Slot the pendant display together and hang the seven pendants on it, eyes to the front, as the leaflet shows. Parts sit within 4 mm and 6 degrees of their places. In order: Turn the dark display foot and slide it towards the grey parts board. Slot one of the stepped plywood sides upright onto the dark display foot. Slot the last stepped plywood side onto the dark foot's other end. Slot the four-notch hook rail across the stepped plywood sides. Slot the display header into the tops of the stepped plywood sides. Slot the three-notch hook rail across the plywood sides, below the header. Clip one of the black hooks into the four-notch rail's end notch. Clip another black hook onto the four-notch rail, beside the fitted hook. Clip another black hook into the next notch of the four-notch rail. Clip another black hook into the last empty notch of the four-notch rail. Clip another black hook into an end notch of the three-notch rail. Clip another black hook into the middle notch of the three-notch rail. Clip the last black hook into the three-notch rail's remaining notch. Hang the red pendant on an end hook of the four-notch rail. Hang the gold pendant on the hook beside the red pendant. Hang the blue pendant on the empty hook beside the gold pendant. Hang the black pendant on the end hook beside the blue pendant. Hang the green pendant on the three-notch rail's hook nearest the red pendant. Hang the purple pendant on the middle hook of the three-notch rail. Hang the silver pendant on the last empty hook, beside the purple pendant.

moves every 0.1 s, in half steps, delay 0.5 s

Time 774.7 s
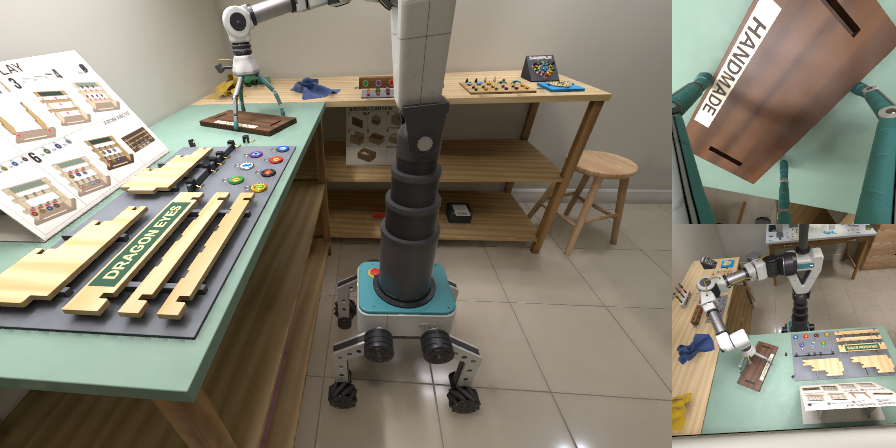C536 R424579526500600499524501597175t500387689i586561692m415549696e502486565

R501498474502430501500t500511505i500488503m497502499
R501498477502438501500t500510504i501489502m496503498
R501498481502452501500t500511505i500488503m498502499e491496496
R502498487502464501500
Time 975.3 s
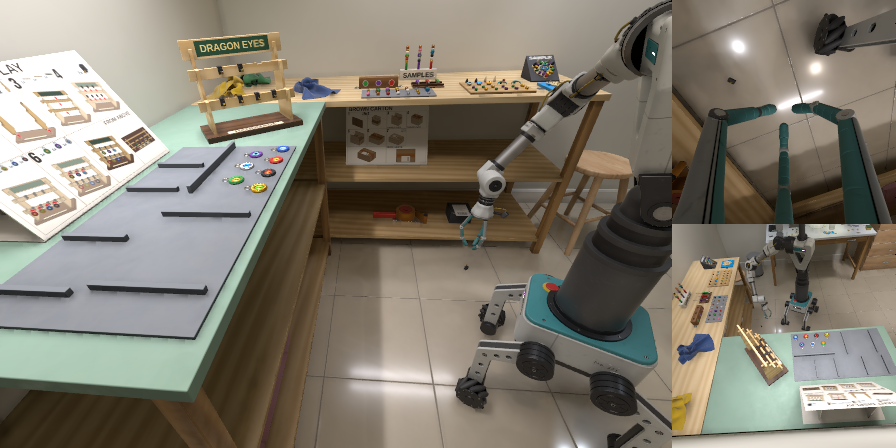C536 R636721511490599491419487443028t500480699i518510699m482510700e695577528

R501554498e504564505
R498552499e504562505
R498550499e504562505
R498552499e505564503
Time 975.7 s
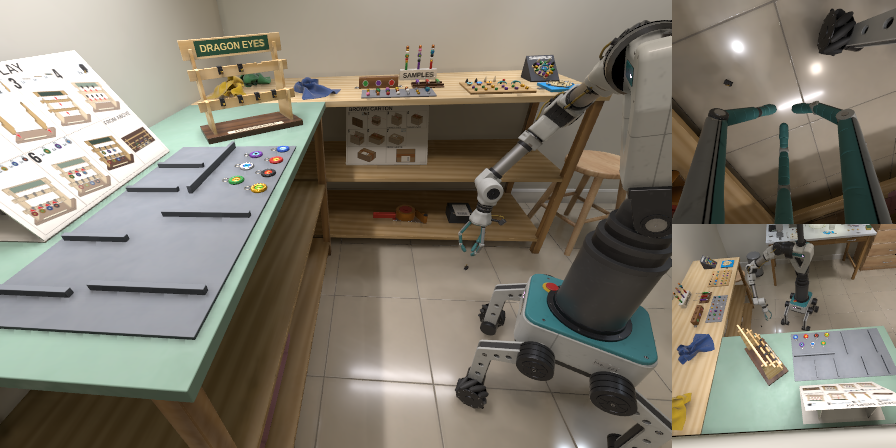C536 R636729510490599491419487443028t500480699i518510699m482510700e696586529

R498554499e506566502
R497554501e507566500
R496552502e508566498
R496548502502500501500e511562498
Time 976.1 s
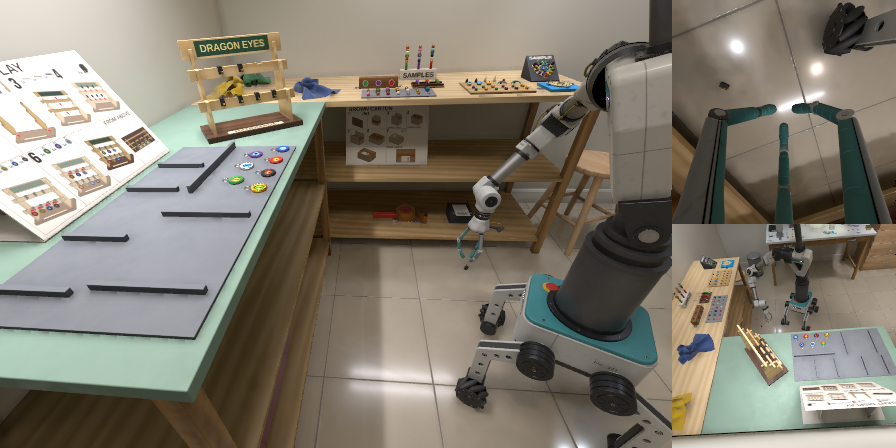C536 R636738510490599491419487443028t500480699i518510699m482510700e697595530

R495538504e513556499
R496528502e516546494
R493516503502500504500e517534490
R494506501e513522487
